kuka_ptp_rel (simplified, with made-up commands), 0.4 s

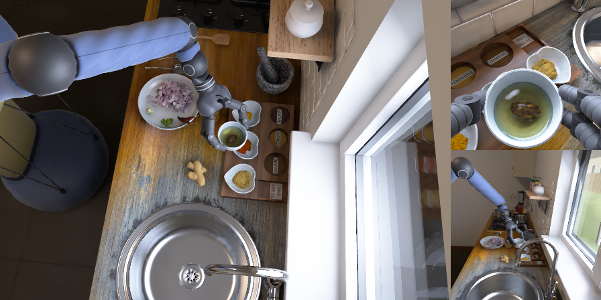R joints 121 4 -139 91 -70 -4 -56, 943 -142 1017, 47 -48 -74, -70 -71 1, 83, tips 0 -57 177, 15 50 178, -15 48 178. Torso joints 672. Base. Camera 944 -640 2214, -1 35 -94, 100 9 2

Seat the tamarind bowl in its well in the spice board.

PTP_REL {A1 -5.61, A2 9.02, A3 7.94, A4 -5.06, A5 2.88, A6 -10.07, A7 -21.54}
GRIP(68.3)
SET_torso({t1 0.9})
